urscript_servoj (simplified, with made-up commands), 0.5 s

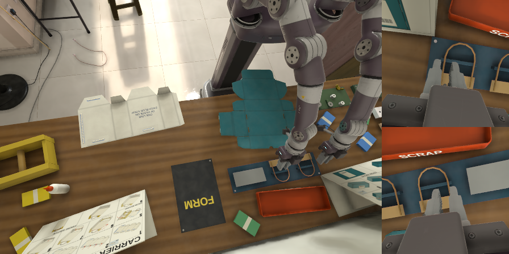R joints -10 65 31 41 -16 18 26, 665 -97 99, 45 -1 -89, -2 -100 0, 16. L joints -9 68 30 35 -11 22 18, 673 106 92, 43 0 -90, 0 -100 0, 17. Torso joints 830. Base. Camera 680 -577 907, -30 13 -94, 18 98 8
right: servoj([-0.1799, 1.1268, 0.5340, 0.7164, -0.2867, 0.3183, 0.4492])
right: rq_move(210)
left: servoj([-0.1615, 1.1864, 0.5303, 0.6063, -0.1833, 0.3792, 0.3157])
left: rq_move(208)
set_torso([0.830])
set_base([0.000, 0.000, 0.0000])

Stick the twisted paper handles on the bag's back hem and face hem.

right: servoj([-0.1799, 1.1279, 0.5335, 0.7158, -0.2862, 0.3182, 0.4486])
left: servoj([-0.1615, 1.1883, 0.5289, 0.6051, -0.1835, 0.3803, 0.3157])
set_base([0.000, 0.000, 0.0001])
